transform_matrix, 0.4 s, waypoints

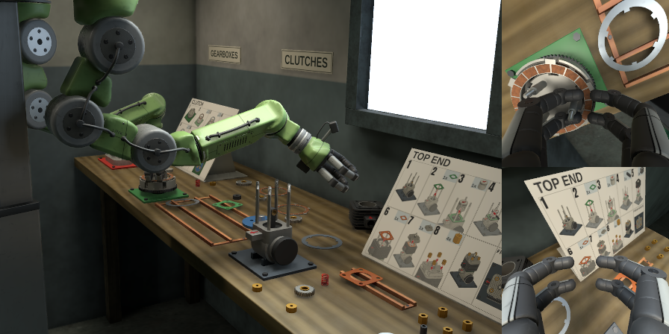R 571 -468 197, 50 -63 -59, -79 -62 0, 28, tips 18 -22 130, 18 22 131, -18 22 131, -18 -22 130. L 527 286 56, 0 0 -100, -68 -74 0, 7, tips 18 13 130, 18 -10 130, -18 -12 130, -18 11 131. Base. Camera -547 -1222 548, 69 68 -23, 70 -71 1
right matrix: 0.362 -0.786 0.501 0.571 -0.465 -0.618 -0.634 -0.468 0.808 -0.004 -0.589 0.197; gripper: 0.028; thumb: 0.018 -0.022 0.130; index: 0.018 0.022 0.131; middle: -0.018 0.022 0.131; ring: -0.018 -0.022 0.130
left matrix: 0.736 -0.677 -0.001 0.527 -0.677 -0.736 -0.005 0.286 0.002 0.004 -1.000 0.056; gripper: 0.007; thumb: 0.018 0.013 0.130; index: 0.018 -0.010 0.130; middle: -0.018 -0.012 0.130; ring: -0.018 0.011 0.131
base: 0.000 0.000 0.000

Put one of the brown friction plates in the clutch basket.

right matrix: 0.355 -0.789 0.501 0.571 -0.464 -0.614 -0.639 -0.468 0.812 -0.006 -0.584 0.197; gripper: 0.027; thumb: 0.018 -0.021 0.130; index: 0.018 0.022 0.130; middle: -0.018 0.022 0.130
left matrix: 0.730 -0.683 -0.004 0.527 -0.683 -0.730 -0.004 0.287 0.000 0.006 -1.000 0.056; gripper: 0.008; thumb: 0.018 0.014 0.130; index: 0.018 -0.011 0.130; middle: -0.018 -0.013 0.130; ring: -0.018 0.012 0.131
